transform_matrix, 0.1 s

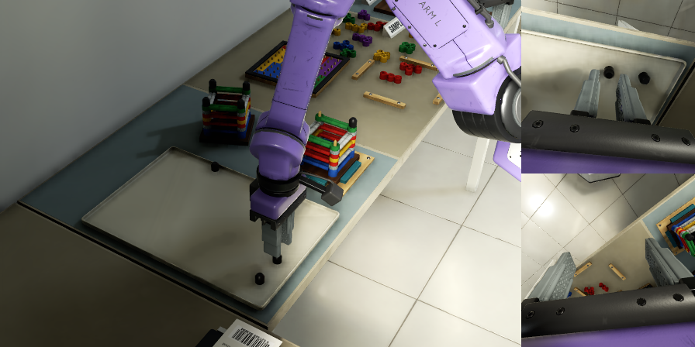R 359 7 1042, 0 0 -100, 0 100 0, 94. L 260 469 828, 0 0 -100, -48 88 0, 25. Base. Camera -453 886 1622, 69 -37 -62, -48 -88 0
right matrix: -1.000 0.000 0.000 0.359 0.000 1.000 0.001 0.007 0.000 0.001 -1.000 1.042; gripper: 0.094
left matrix: -0.876 -0.483 -0.001 0.260 -0.483 0.876 0.000 0.469 0.001 0.000 -1.000 0.828; gripper: 0.025
base: 0.000 0.000 0.000

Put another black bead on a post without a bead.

right matrix: -1.000 0.000 0.000 0.359 0.000 1.000 0.000 0.008 0.000 0.000 -1.000 1.042
left matrix: -0.875 -0.484 -0.002 0.260 -0.484 0.875 0.001 0.471 0.001 0.002 -1.000 0.823
